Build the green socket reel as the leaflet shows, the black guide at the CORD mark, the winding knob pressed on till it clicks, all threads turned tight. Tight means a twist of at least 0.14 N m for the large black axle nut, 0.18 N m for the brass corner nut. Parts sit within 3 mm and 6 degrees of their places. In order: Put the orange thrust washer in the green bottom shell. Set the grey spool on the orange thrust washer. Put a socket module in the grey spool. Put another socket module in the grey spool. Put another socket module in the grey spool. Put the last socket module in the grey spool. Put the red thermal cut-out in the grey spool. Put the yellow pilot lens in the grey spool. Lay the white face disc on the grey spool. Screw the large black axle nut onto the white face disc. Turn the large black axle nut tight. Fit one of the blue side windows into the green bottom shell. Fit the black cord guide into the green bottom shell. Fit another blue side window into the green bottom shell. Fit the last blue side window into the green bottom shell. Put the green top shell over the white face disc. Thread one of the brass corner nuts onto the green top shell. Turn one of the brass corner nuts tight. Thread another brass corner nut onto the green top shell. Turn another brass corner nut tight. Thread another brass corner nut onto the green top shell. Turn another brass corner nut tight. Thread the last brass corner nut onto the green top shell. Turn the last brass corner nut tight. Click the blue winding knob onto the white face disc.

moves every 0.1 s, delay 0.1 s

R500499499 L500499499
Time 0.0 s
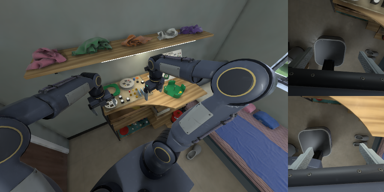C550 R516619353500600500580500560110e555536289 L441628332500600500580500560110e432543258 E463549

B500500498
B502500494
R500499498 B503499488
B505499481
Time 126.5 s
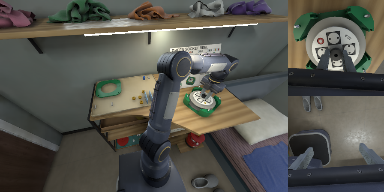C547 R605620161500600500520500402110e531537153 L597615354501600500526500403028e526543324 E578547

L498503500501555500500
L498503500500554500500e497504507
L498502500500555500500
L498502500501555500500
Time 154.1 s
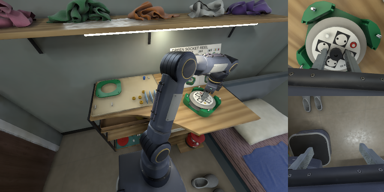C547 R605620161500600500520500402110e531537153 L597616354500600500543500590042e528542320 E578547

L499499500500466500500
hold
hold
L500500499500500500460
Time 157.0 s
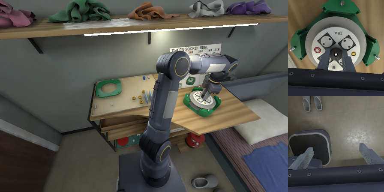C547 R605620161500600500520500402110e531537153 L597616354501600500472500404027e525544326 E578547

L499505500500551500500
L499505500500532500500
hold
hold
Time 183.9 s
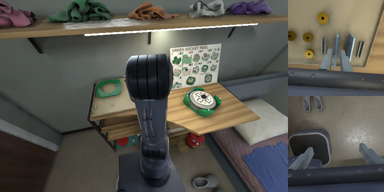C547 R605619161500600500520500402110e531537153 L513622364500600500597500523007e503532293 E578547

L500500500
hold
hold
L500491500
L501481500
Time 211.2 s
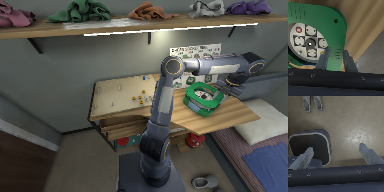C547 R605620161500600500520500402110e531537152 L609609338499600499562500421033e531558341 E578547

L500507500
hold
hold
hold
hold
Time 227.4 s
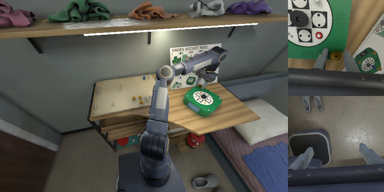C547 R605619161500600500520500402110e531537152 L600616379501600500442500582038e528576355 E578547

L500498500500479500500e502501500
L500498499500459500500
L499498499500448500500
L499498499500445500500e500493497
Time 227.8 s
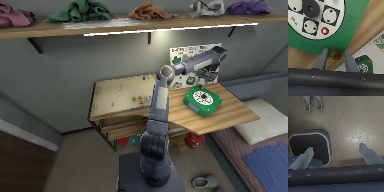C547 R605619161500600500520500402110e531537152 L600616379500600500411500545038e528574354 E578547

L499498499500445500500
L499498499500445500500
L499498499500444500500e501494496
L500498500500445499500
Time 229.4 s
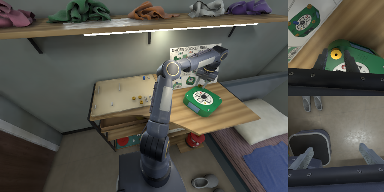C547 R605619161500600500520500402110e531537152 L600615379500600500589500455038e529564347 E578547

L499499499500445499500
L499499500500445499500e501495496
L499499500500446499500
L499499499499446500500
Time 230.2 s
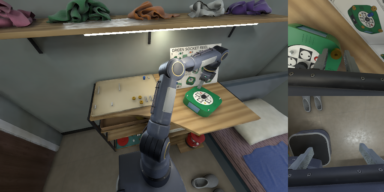C547 R605619161500600500520500402110e531537152 L600615379500600500544500590038e531559343 E578547

L500499499500467499500
L499499499
L499499500500498500500
L499499500500500500462
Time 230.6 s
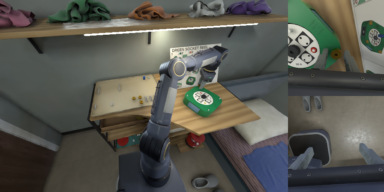C547 R605620161500600500520500402110e531537152 L600615379501600500517500599038e531558341 E578547

hold
hold
hold
hold
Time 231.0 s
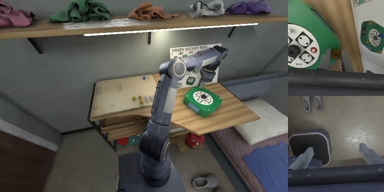C547 R605620161500600500520500402110e531537152 L600615379500600500517500599023e531558341 E578547

hold
L499499499500504500500
L499499499501522500500
L499500499501542500500e497505506
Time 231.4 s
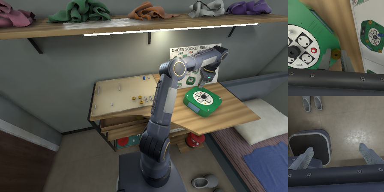C547 R605620161500600500520500402110e531537152 L600615379500600500528500596023e531558342 E578547

L499500499500553500500
L499501499500555500500
L499501499501554500500
L499501499500555500500e498507507
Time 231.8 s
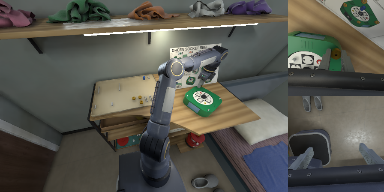C547 R605620161500600500520500402110e531537152 L600615379501600500587500550023e530560344 E578547

L499501499500554500500
L499501499500554500500
L499501499501555500500e498507506
L499501499501554500500
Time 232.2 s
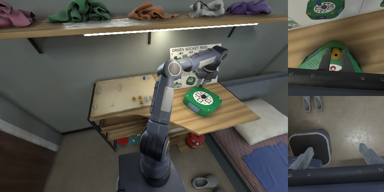C547 R605619161500600500520500402110e531537152 L600615379501600500597500474023e529563346 E578547

L499501499500554500500
L499501499500555500500
L499501499500554500500e499508507
L499501499501554501500
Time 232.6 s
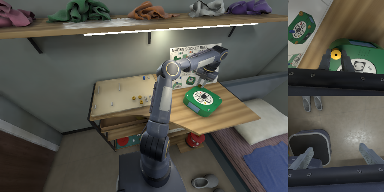C547 R605619161500600500520500402110e531537152 L600615379501600500550500414023e529565348 E578547

L499501499501554500500
L499501499500554500500e499508507
L499501499500554500500
L499501499501555500500
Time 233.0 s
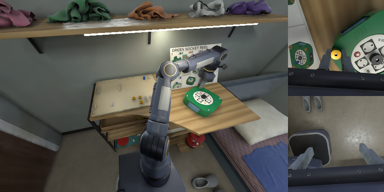C547 R605620161500600500520500402110e531537152 L600615379501600500475500403023e528568351 E578547

L499501499501554500500e500509506
L499501499501555500500
L499501499501554500500
L499501499501554500500
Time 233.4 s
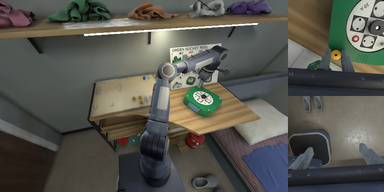C547 R605619161500600500520500402110e531537152 L600615379501600500414501449023e528571352 E578547

L499501499501554500500e501508506
L499501499500554500500
L499501499500554500500
L499501499501554500500
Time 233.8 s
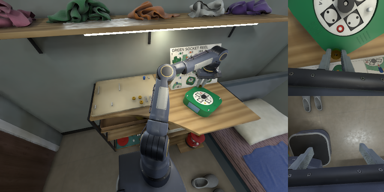C547 R605619161500600500520500402110e531537152 L600615379501600500403501523023e528574354 E578547

L499501499501555500500e501509505
L499501499500551500500
L499501499500533500500
L499501499500513500500
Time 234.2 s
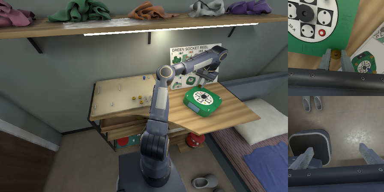C547 R605619161500600500520500402110e531537152 L600615379501600500438500579023e528576355 E578547

hold
hold
L499501499500499500515
hold
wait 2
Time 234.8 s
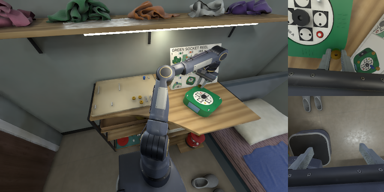C547 R605619161500600500520500402110e531537152 L600615379501600500440500580025e528576355 E578547

hold
hold
L500499500500496500500
L500499500500478500500
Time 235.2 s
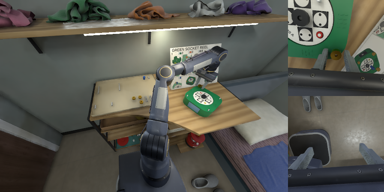C547 R605619161500600500520500402110e531537152 L600616379501600500438500579038e528576355 E578547

L500498499500458500500
L499497499500447500500e500495497
L499497499500445500500
L499499500500446500500
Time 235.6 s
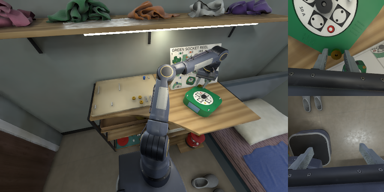C547 R605619161500600500520500402110e531537152 L600615379500600500403500523038e528574354 E578547

L499498500500445500500e500494497
L499498499500445500500
L499499499500444499500
L500499499500446499500
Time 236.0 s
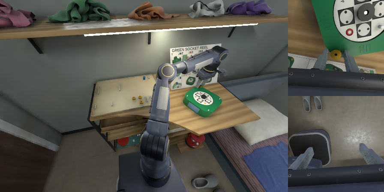C547 R605620161500600500520500402110e531537152 L600615379500600500415501448038e528571352 E578547

L499499500499445500500e501496496
L499499500499446500500
L499500499500445500500
L500498499500446500500e501494496
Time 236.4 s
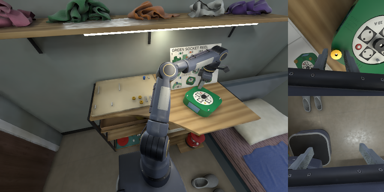C547 R605619161500600500520500402110e531537152 L600615379500600500478500403038e528568350 E578547

L500499499500446500500
L499499500500444500500
L499499499500445499500e500495496
L499499499500446499500
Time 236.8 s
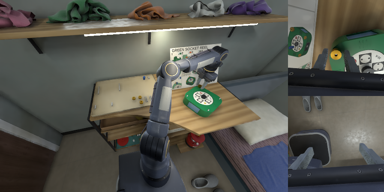C547 R605620161500600500520500402110e531537152 L601615379500600500552500415038e529566348 E578547

L499499500500445500500
L500498499499446500500
L499499499499445499500e501495496
L499499499500445499500
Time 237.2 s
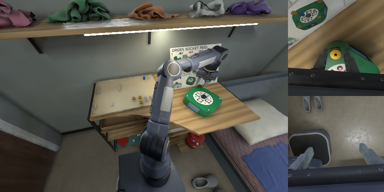C547 R605619161500600500520500402110e531537152 L601615379500600500597500477038e529563346 E578547

L499499500500445500500
L499499500500445500500e503495496
L499500499500445500500
L499499499500446500500
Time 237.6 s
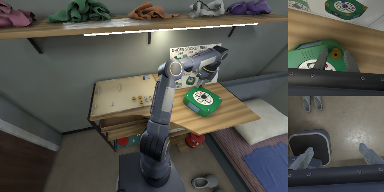C547 R605620161500600500520500402110e531537152 L600615379500600500585500552038e530561344 E578547

L500499499500445499500
L499499500500445499500e501497496
L499499500500449500500
L499499499500467500500
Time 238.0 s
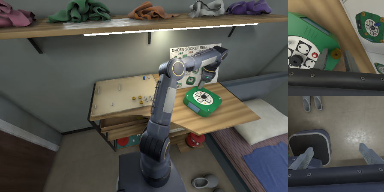C547 R605619161500600500520500402110e531537152 L600615379500600500524500597038e531559342 E578547

hold
hold
L500499500500500500462
hold
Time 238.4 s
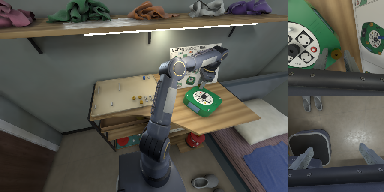C547 R605619161500600500520500402110e531537152 L600615379500600500513500599038e531558341 E578547

hold
hold
hold
hold
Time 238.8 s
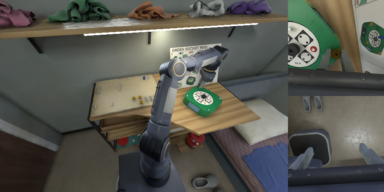C547 R605619161500600500520500402110e531537152 L601615379500600500513500599023e532558342 E578547

L499499499500504500500
L499500499500522500500
L499500499500542500500
L499501499500553500500e496506507
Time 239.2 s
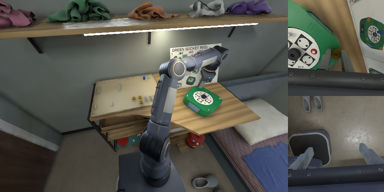C547 R605619161500600500520500402110e531537152 L601615379500600500541500591023e531559342 E578547

L499501500500555500500
L499501500500555500500
L499501500500555500500
L499502500500556500500e497507507
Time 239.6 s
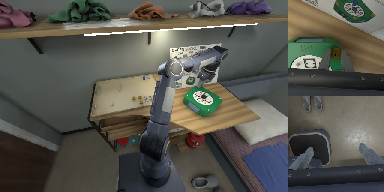C547 R605619161500600500520500402110e531537153 L600615379500600500594500535023e530561344 E578547

L499502500500554500500
L499502500501554500500
L499501500501554500500e498508507
L500502500500555500500
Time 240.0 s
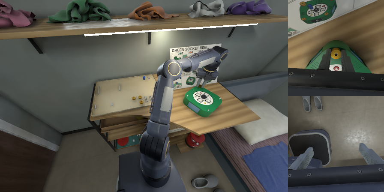C547 R605620161500600500520500402110e531537153 L600615379500600500591500459023e529564347 E578547

L500502500500555500500
L500502500500554500500
L500502500501555500500e498508506
L500502500501555500500
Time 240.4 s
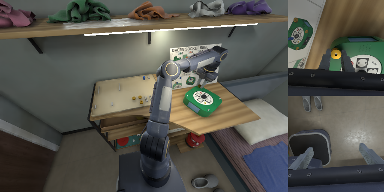C547 R605619161500600500520500402110e531537153 L600615379500600500535500406023e529566349 E578547

L500501500500555500500
L500501499500554500500e499507506
L500501499501555500500
L500502499501556500500
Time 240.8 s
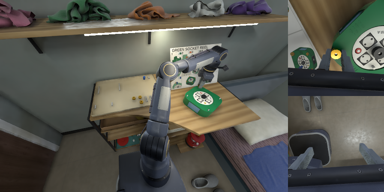C547 R605620161500600500520500402110e531537152 L600616379500600500459500409023e528569351 E578547

L500502499501556500500e500509505
L500501499500555500500
L500501499500555500500
L500501499500555500500e499508505
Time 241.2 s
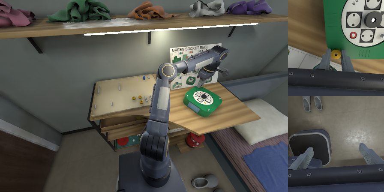C547 R605619161500600500520500402110e531537152 L600615379500600500406500465023e528572353 E578547

L500501499500555500500
L499501499500555500500
L499501499500555500500e499508505
L499501499500554500500
